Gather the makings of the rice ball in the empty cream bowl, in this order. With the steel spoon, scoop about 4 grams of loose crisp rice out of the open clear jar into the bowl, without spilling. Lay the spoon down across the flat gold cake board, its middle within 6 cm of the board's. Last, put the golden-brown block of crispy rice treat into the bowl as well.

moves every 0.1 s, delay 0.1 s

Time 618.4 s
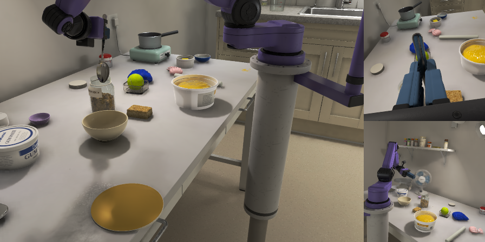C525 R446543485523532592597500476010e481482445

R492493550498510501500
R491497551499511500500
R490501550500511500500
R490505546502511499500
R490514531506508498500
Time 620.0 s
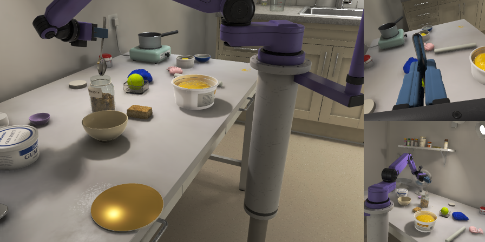C525 R438551518549522584587500450010e467501470

R499526497503500499500
R499528498502500499500
R500527500501500499500
R501526501
R500525501
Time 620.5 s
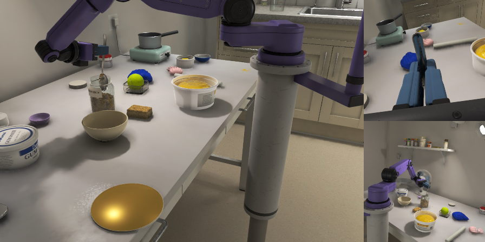C525 R437565517549518585587500450010e463513469

R500523501499500501500
R501520502497500502500
R501518501494499503500
R501516501491500505500
R500512501488500507500
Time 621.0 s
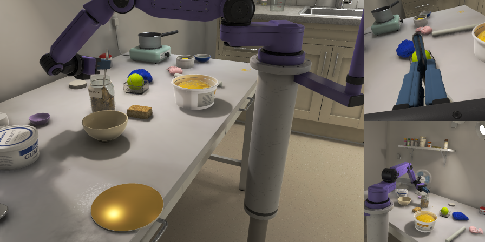C525 R438577518548526584587500451010e462520470

R500508501485500508500
R501503502484500508500
R503499504485500508500
R504496507486500508500
R505494509486500508500
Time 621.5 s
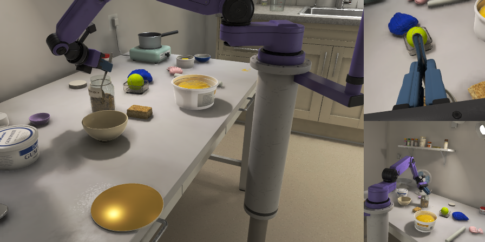C525 R438579519541554573587500451010e465506474

R506495511486501508500
R506496511486500507500
R507497512486500507500
R507498512487500507500
R506496510490500505500
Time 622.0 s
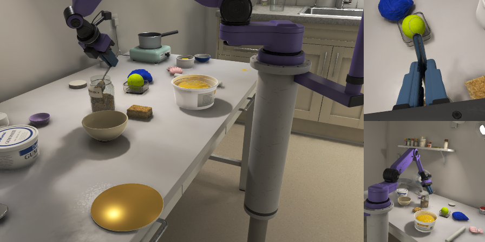C525 R442577525532577556587500450010e472490483

R505494510493500504500
R505494510493500504500
R505496509491500504500
R505501508488501506500
R504505507486501508500
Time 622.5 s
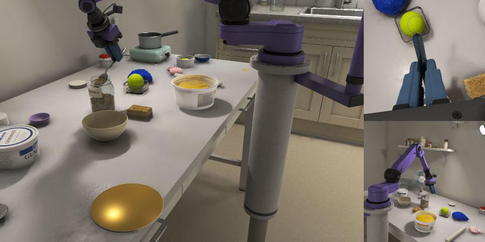C525 R445575530524588542587500450010e479482491

R504508507485500508500
R503510505485500508500
R502510504485500509500
R502510504485500509500
R502509504485500508500
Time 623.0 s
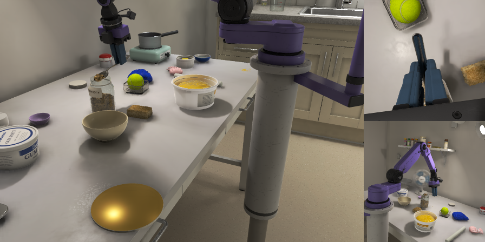C525 R447580534509598515587500450010e486478502

R502508503485500508500
R502508502485500508500
R501507502484500509500
R500506501485500509500
R500505501486500508500
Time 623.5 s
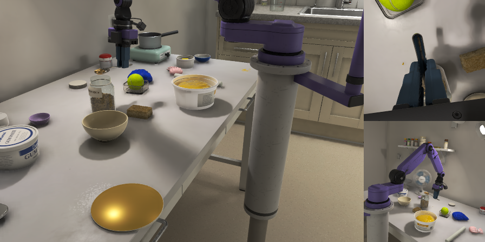C525 R447584535492599486587500450010e490479515

R500504500489500506500
R500502500493500504500
R500501500497499502500
hold
R500500500499500500500
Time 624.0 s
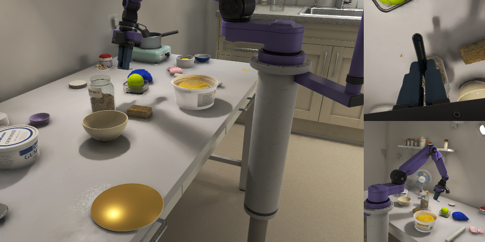C525 R447586535484595473587500450010e492482523

hold
hold
hold
hold
hold
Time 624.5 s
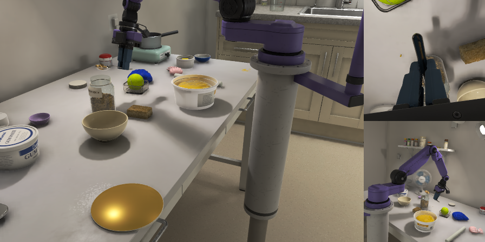C525 R447586535484595472587500450010e492482523

R501498496
R503495491
R505492483
R506489475500499500500
R506491468500496500500
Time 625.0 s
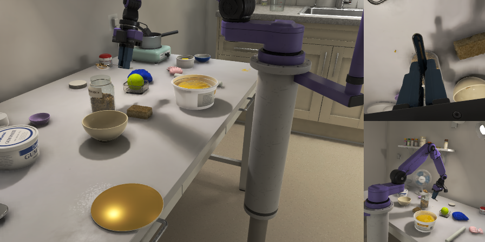C525 R449583530484595472587500450010e493479520

R506495462501492499500
R504499458502488499500
R502502457503487499500
R500505458505486498500
R500508460507486498500
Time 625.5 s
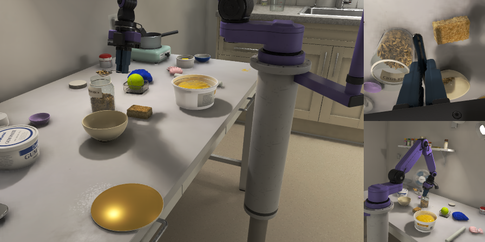C525 R451582508491596474595500468010e492473506

R500511468510489497500
R500512477513493497500
R500511487516496497500
R500509495517498497500
R499505498517500497500
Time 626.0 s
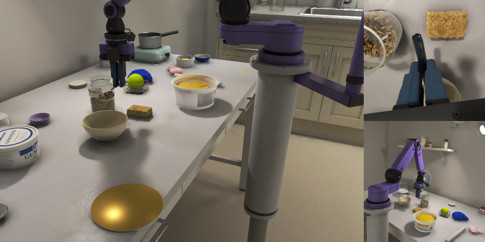C525 R451587495499600494598500483010e486474489

R499500498518501497500
R500497497518500497500
R499495497518500498500
R499492496518500498500
R499491494518500497500
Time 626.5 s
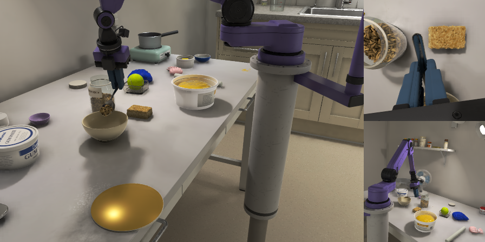C525 R450588493505596527599500483010e483475475

R498490492518500497500
R498490492517500497500
R499489491517500498500
R499489489518500498500
R498489488518500497500
